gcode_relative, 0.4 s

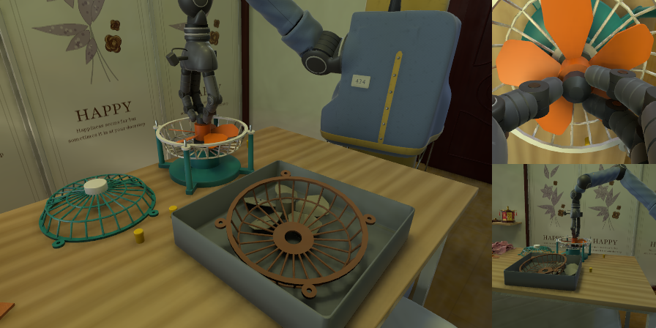R 720 -296 164, 0 0 -100, -24 -97 0, 19, tips 0 -22 176, 15 20 178, -15 20 178. Base. Camera 1295 236 384, -75 -51 -43, -56 83 -1

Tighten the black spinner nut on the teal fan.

G91 G1 X0.4 Y-0.8 Z-0.1 A0.1 B0.3 C-41.6 S3.7
